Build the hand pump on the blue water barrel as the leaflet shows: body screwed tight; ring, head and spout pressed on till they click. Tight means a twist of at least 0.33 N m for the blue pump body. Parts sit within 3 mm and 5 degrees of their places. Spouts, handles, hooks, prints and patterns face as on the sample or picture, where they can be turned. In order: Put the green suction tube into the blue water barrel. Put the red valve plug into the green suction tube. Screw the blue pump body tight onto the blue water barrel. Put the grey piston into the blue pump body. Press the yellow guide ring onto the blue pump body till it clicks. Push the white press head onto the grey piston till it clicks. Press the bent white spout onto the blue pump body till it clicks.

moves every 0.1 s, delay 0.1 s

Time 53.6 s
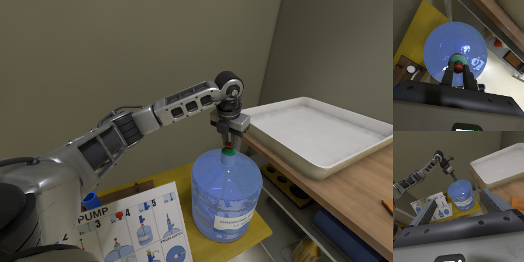C532 R581525261464533587593510534110e602556160 L526579361515598514575498433021e451549337 E534532

hold
L500501500500499500515
hold
L500500500
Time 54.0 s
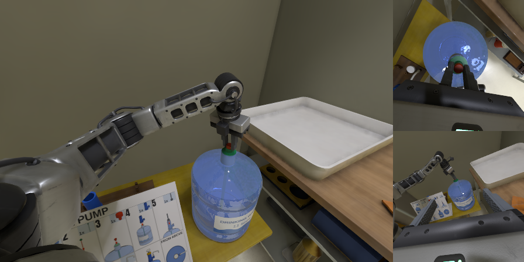C532 R581525261464533587593510534110e602556160 L526580361515598515575498434036e451549337 E534532

hold
L500498500
L500492500
L497487500500500500503
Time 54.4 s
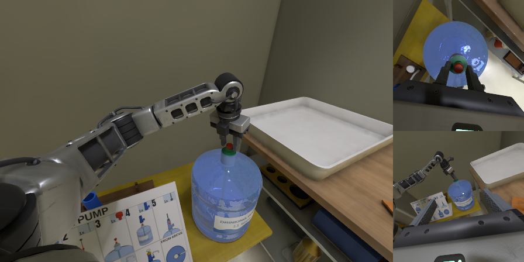C532 R581525261464533587593510534110e602556160 L526579361515598515575498434036e451548337 E534532

L482488499500495501500
L465495498499489502500
L454504498498487501500
L449512498498487501505
